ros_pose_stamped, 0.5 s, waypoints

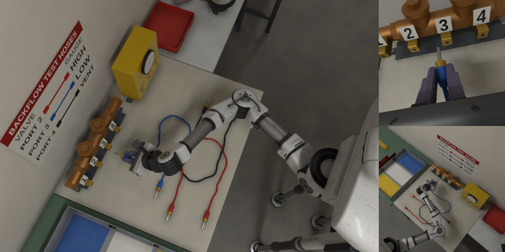R 858 216 109, 77 10 -64, 12 -99 0, 16. Camera 527 421 1279, 15 -33 -93, -89 -46 3
pose: {position: {x: 0.8582, y: 0.2160, z: 0.1088}, orientation: {x: -0.903, y: -0.056, z: -0.426, w: 0.026}}
gripper: {position: 0.0161}

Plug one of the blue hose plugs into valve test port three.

pose: {position: {x: 0.8756, y: 0.2026, z: 0.0834}, orientation: {x: -0.903, y: -0.057, z: -0.426, w: 0.027}}
gripper: {position: 0.0001}
